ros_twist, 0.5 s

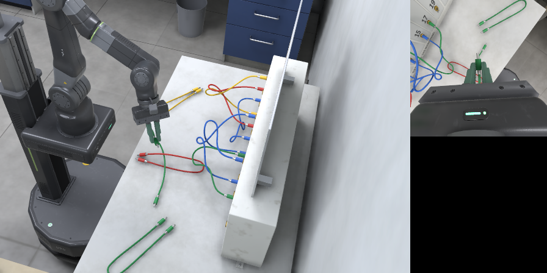R 454 -152 1053, 24 -31 -92, -79 -62 0, 13. Base. Camera 805 -1040 2190, -13 64 -76, 96 27 6

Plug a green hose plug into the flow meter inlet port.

twist: {linear: {x: 0.108, y: -0.009, z: 0.234}, angular: {x: -0.02, y: -0.01, z: 1.15}}
gripper: {position: 0.000}
cmd_vel: {linear: {x: 0.000, y: 0.000}, angular: {z: 0.000}}
